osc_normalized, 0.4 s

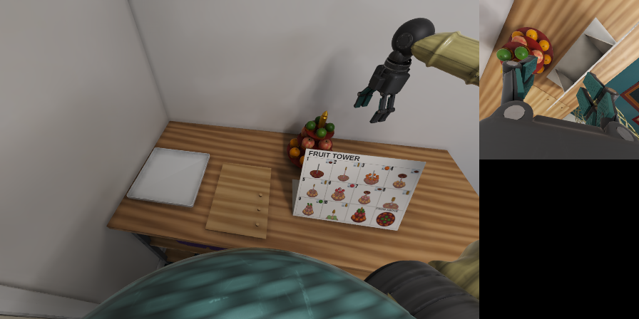R 600 -590 393, -1 0 -100, -100 -1 1, 80. Base. Head -13 50. Camera 126 -17 822, 63 -14 -76, -22 -98 0

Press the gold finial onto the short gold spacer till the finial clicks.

done
